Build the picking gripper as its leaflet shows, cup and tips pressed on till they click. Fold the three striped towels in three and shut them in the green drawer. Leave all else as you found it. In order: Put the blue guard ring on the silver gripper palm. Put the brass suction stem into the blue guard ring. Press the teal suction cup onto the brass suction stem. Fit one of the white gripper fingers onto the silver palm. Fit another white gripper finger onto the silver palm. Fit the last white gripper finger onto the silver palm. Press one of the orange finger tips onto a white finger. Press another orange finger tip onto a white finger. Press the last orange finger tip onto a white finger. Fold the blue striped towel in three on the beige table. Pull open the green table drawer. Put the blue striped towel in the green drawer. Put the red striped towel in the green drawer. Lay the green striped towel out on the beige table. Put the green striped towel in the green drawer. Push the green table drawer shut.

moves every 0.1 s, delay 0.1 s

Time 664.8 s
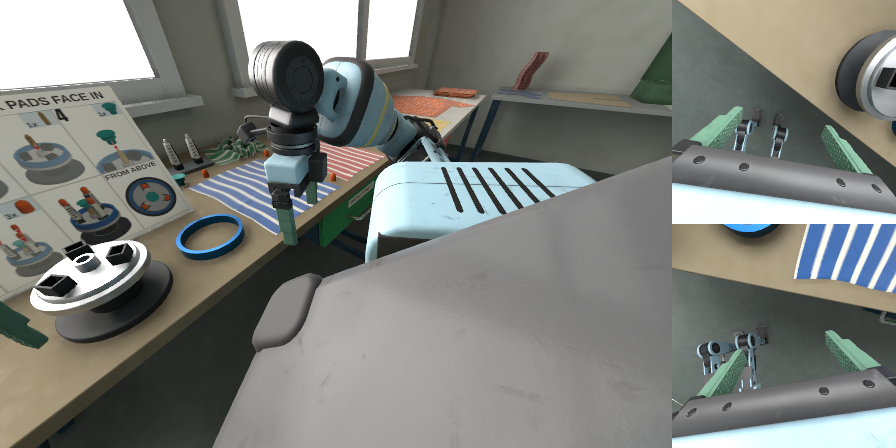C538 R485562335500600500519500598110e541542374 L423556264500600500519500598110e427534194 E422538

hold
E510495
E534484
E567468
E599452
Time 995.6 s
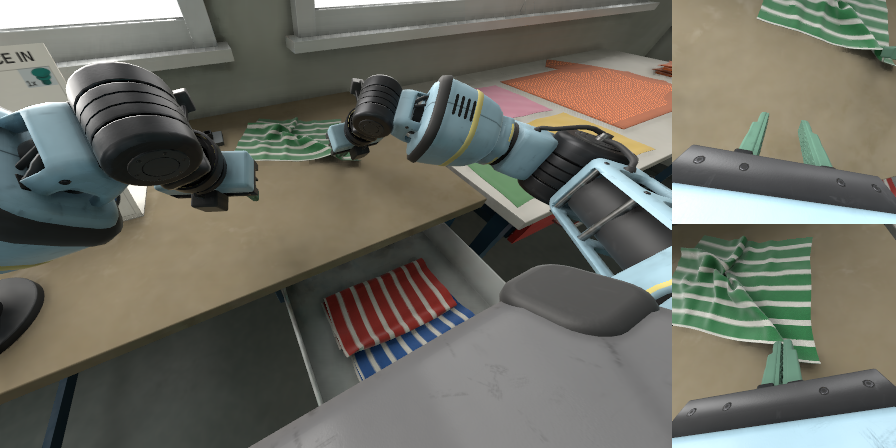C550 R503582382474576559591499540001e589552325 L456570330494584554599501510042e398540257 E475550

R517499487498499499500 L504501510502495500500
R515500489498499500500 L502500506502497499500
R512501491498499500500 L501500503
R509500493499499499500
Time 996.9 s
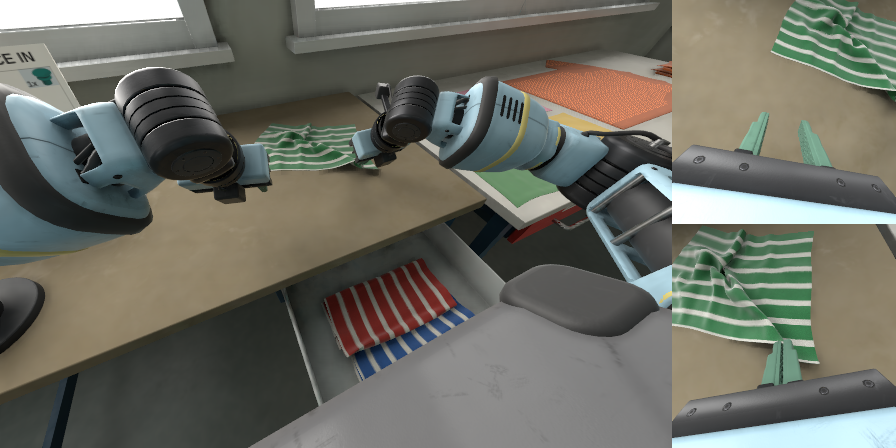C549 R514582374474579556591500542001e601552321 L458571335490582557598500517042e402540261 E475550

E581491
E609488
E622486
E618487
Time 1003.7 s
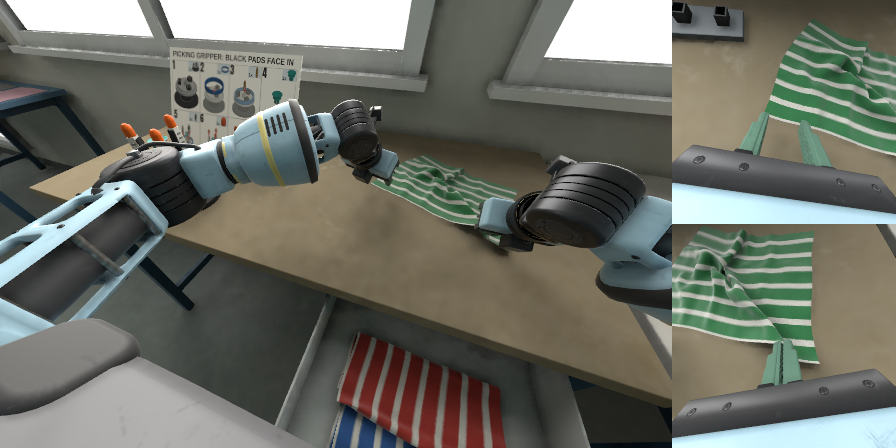C544 R577583333521579558594500466001e619554248 L527581378538577551580500440042e435549322 E520545

L504504506496501503500
L506505506495501503500
L506506507495502504500
L506507506495502504500
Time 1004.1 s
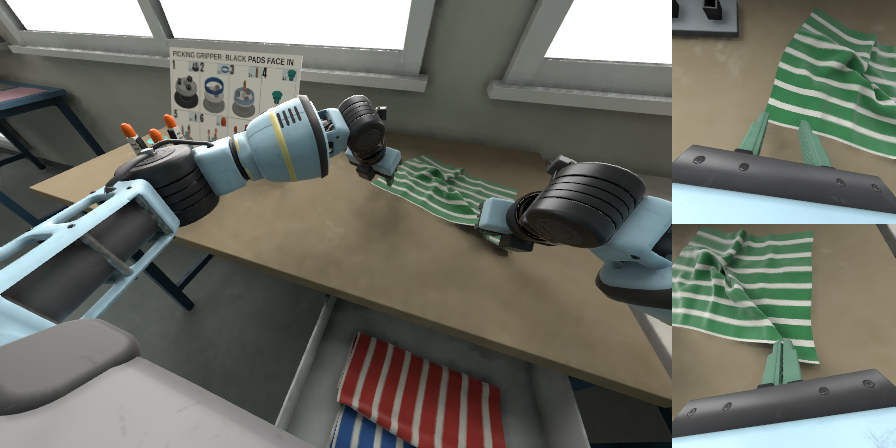C544 R577583333521579558594500466001e619554248 L529584380535582545579500439042e440548322 E520545

L505509505496501503500
L503510504497500503500
L501509502498500502500
L501507501499500501500
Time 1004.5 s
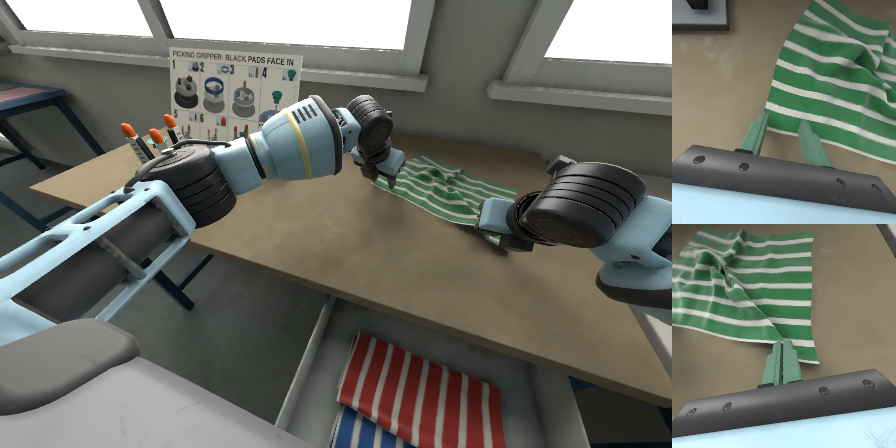C544 R577583333521579558594500466001e619554248 L531588382532586540578500438042e447548321 E520545

L500505501
hold
hold
L501503500500500500494
L502503499
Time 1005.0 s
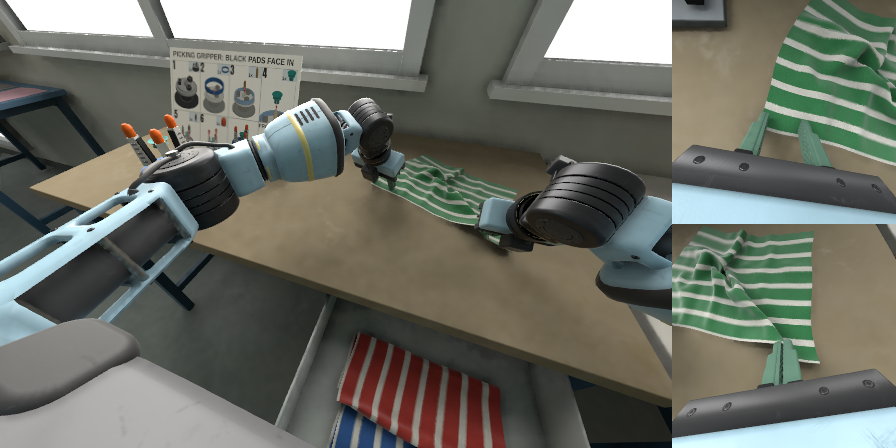C544 R577583333521579558594500466001e619554248 L531589382532586539578500438042e448549321 E520545

L502503499499500501494
L502503498
L502502498500500500494
L503502498
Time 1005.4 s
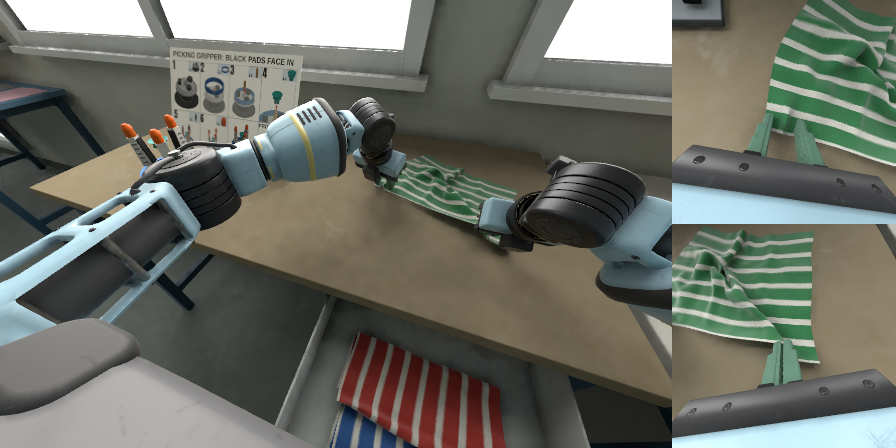C544 R577583333521579558594500466001e619554248 L532589382531587539578500438030e449549321 E520545

L502503498500500500494
L502503498
L502503498500500501494
L503503498
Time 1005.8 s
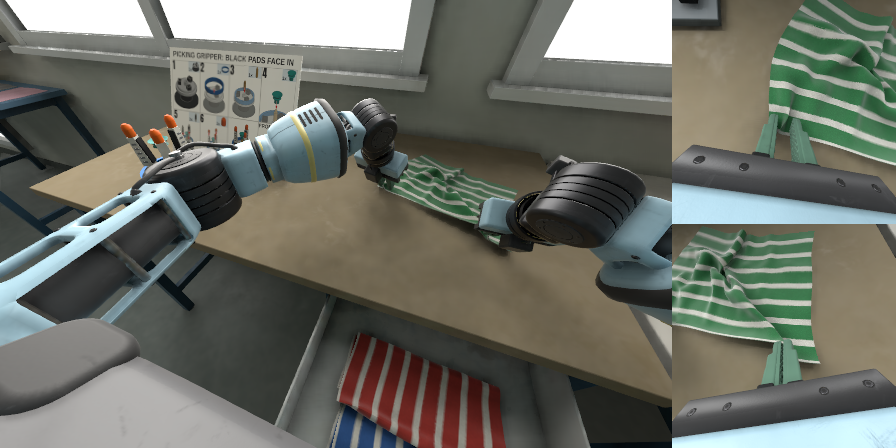C544 R577583333521579558594500466001e619554248 L532589381532586539578500438018e449549321 E520545

L502502498499500500496
L502502498
L502503499500500500497
hold
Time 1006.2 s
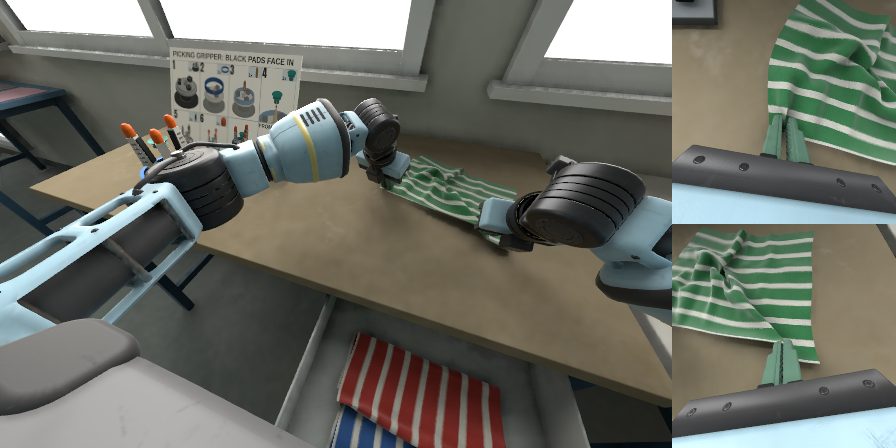C544 R577583333521579558594500466001e619554248 L533589381531587539578500438008e450549321 E520545

L500502499500500500497
hold
hold
L500503500500500500504
